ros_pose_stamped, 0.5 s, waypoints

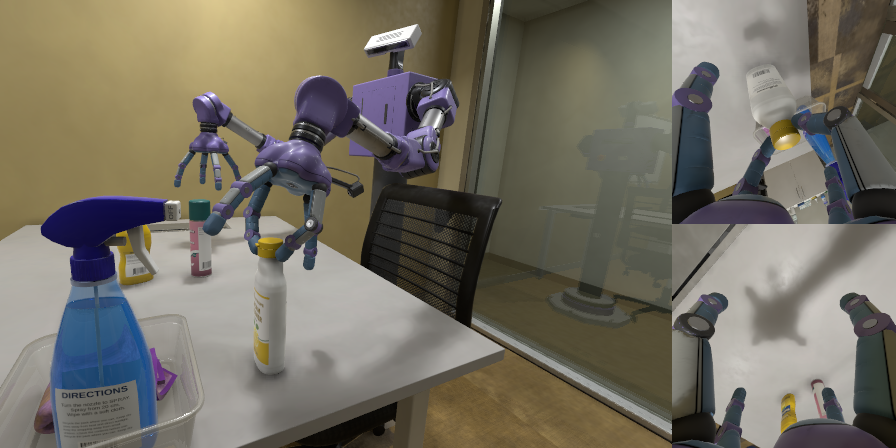R 705 -203 233, 0 0 -100, -3 100 0, 195, tips 0 -110 179, 109 0 179, 0 109 179, -109 0 179. L 789 589 205, 41 18 -89, -41 91 0, 33, tips 0 28 178, 120 0 175, 1 -24 178, -115 0 177. Camera 981 1061 353, -55 -81 -20, -84 55 6
right_pose: {position: {x: 0.7053, y: -0.2026, z: 0.2334}, orientation: {x: 0.017, y: -1.000, z: 0.000, w: 0.000}}
right_gripper: {position: 0.1954}
right_thumb: {thumb_x: 0.0000, thumb_y: -0.1096, thumb_z: 0.1789}
right_index: {index_x: 0.1094, index_y: 0.0000, index_z: 0.1790}
right_middle: {middle_x: 0.0000, middle_y: 0.1094, middle_z: 0.1790}
right_ring: {ring_x: -0.1094, ring_y: 0.0000, ring_z: 0.1790}
left_pose: {position: {x: 0.7893, y: 0.5893, z: 0.2053}, orientation: {x: -0.203, y: 0.952, z: 0.047, w: 0.226}}
left_gripper: {position: 0.0327}
left_thumb: {thumb_x: 0.0000, thumb_y: 0.0280, thumb_z: 0.1775}
left_index: {index_x: 0.1196, index_y: 0.0000, index_z: 0.1754}
left_middle: {middle_x: 0.0013, middle_y: -0.0243, middle_z: 0.1777}
left_ring: {ring_x: -0.1154, ring_y: 0.0000, ring_z: 0.1767}

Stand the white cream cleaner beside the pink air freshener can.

right_pose: {position: {x: 0.7050, y: -0.2028, z: 0.2336}, orientation: {x: 0.017, y: -1.000, z: 0.000, w: 0.000}}
left_pose: {position: {x: 0.7762, y: 0.5497, z: 0.2419}, orientation: {x: -0.144, y: 0.962, z: 0.034, w: 0.230}}
left_gripper: {position: 0.0178}
left_thumb: {thumb_x: 0.0000, thumb_y: 0.0074, thumb_z: 0.1663}
left_index: {index_x: 0.1159, index_y: 0.0000, index_z: 0.1773}
left_middle: {middle_x: -0.0009, middle_y: 0.0057, middle_z: 0.1597}
left_ring: {ring_x: -0.1159, ring_y: 0.0000, ring_z: 0.1766}
